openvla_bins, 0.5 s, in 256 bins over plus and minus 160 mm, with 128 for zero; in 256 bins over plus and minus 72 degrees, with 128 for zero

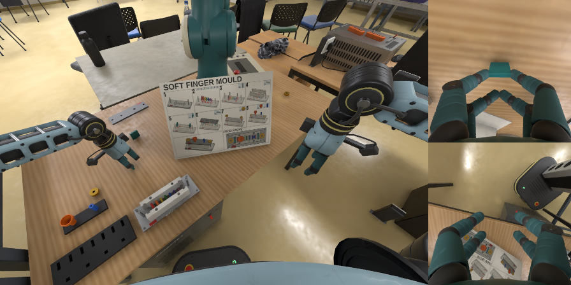R 248 45 448, 0 60 80, -59 64 -49, 48, tips 19 -32 131, 19 32 131, -19 32 131, -19 -32 131. L -321 63 640, 12 50 86, -74 -53 41, 29, tips 19 23 130, 19 -23 131, -19 -7 126, -19 7 126. Base. Camera 591, 0 -61 -79

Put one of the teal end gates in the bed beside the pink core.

128 128 128 128 128 128 110 128 128 128 128 128 128 128 128 128 128 128 128 163 129 104 128 130 131 34 128 133 129 128 121 131 128 121 130 128 135 130 128 128 128
